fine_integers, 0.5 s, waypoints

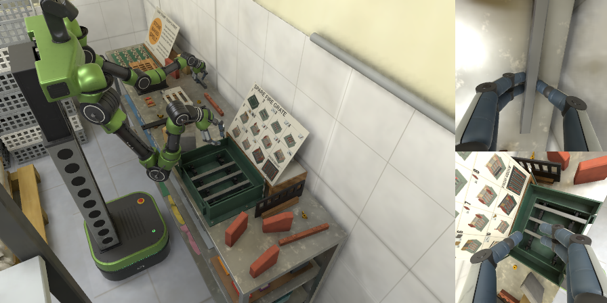R 483 -428 307, 43 -26 -87, -84 -46 -28, 27, tips 0 -22 145, 12 22 147, -12 22 147. L 778 426 17, 12 21 -97, 99 3 13, 13, tips 0 14 144, 12 -15 146, -12 -17 146. Base. Camera 28 -1333 1247, 34 62 -71, 88 -47 1
48256,-42761,30671,-25423,16305,-8080,2727,0,-2242,14529,1151,2185,14682,-1152,2205,14655,77849,42622,1719,-21150,-22068,-3666,1275,0,1394,14405,1151,-1524,14620,-1151,-1659,14647,0,0,0

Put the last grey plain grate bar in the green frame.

48224,-42783,30671,-25410,16302,-8065,2670,0,-2182,14519,1152,2258,14607,-1151,2262,14573,77467,38965,1919,-21041,-21845,-3279,24,0,-471,13532,1151,39,13979,-1152,78,13997,-5,-18,-2
